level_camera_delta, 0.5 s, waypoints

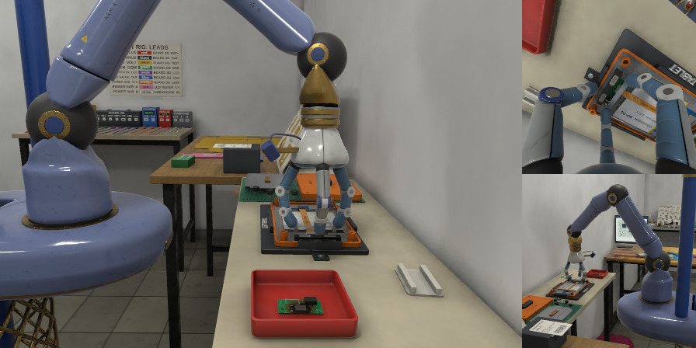R 91 204 572, 0 100 -9, 0 9 100, 54, tips 0 -27 144, 36 14 146, -36 14 146. Base. Camera 1047, 0 22 98, 100 -1 0

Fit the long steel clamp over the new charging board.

R502511502500500500485t500500500i484497496m517497496 B500500499
